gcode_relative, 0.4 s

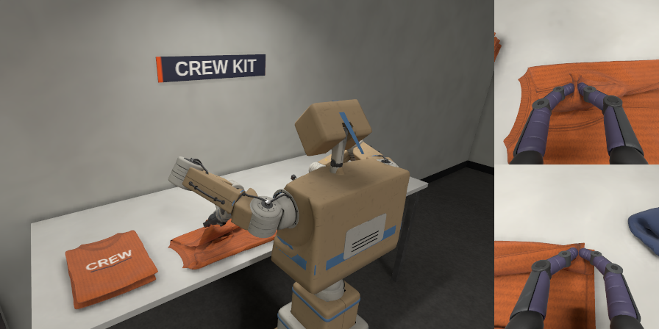R 525 -242 857, 78 0 -63, 0 -100 1, 0, tips 0 -6 146, 0 11 147. L 455 240 898, 73 0 -68, 0 -100 0, 1, tips 0 8 147, 0 -9 148. Base. Camera -574 740 1633, 77 -51 -37, -55 -83 1

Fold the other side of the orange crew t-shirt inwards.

T1 G91 G1 X14.4 Y0.5 Z12.6 A0.1 B3.5 C0.1 S0.0
T2 G91 G1 X30.4 Y0.2 Z33.9 A0.3 B3.6 C0.1 S0.0
